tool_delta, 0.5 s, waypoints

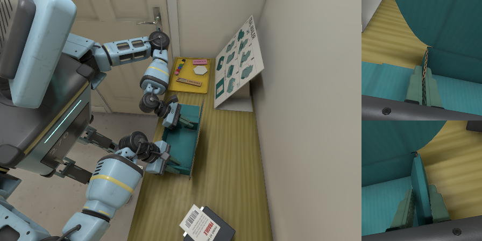R -49 624 196, 61 78 -12, -20 0 -98, 23. L 11 621 391, 82 54 -18, -21 -1 -98, 2. Base. Camera 668, -5 83 55, 100 5 0

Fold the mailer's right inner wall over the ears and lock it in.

R499506501500498500488 L493500505499499500498 B500500500
